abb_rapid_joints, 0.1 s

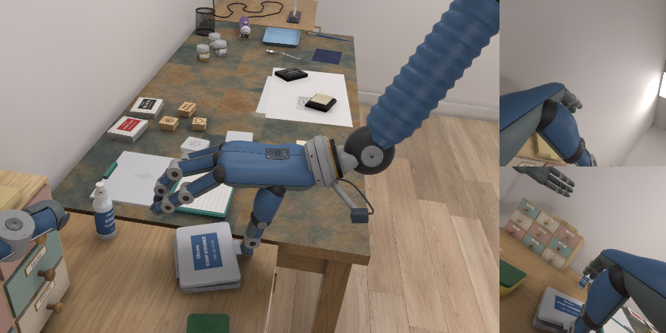R joints 96 -8 30 83 -34 40 -19, 704 232 73, 32 40 -86, 51 69 52, 154, tips 27 -17 197, 37 167 198, 7 168 200, -22 169 194. L joints 148 60 -39 112 -80 88 78, 547 587 401, 65 -76 4, -71 -63 -30, 154, tips 26 17 196, 37 -167 199, 7 -168 200, -22 -169 194. Torso joints 323. Camera 158 574 629, 66 -52 -55, -58 -81 7
T_ROB_R: MoveAbsJ [96.2,-7.7,30.2,82.9,-34.1,39.5,-18.9], vmax, fine, tool0;
T_ROB_R: g_MoveTo 153.6;
T_ROB_R: Set_thumb [26.6,-16.6,196.6];
T_ROB_R: Set_index [37.1,167.2,198.5];
T_ROB_R: Set_middle [7.0,167.8,199.5];
T_ROB_R: Set_ring [-22.0,168.5,193.7];
T_ROB_L: MoveAbsJ [148.3,60.2,-39.2,112.1,-80.3,88.5,78.4], vmax, fine, tool0;
T_ROB_L: g_MoveTo 153.6;
T_ROB_L: Set_thumb [26.4,17.3,196.4];
T_ROB_L: Set_index [37.1,-167.0,198.5];
T_ROB_L: Set_middle [7.0,-167.6,199.6];
T_ROB_L: Set_ring [-22.1,-168.6,193.6];
Set_torso [323.0];

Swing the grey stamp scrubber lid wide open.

T_ROB_R: MoveAbsJ [94.4,-4.6,32.5,84.2,-39.5,45.3,-18.8], vmax, fine, tool0;
T_ROB_R: Set_thumb [26.8,-16.0,196.8];
T_ROB_R: Set_index [37.1,167.0,198.5];
T_ROB_R: Set_middle [7.0,167.8,199.6];
T_ROB_R: Set_ring [-22.1,168.4,193.7];
T_ROB_L: MoveAbsJ [148.3,60.2,-39.3,112.1,-80.2,88.5,78.3], vmax, fine, tool0;
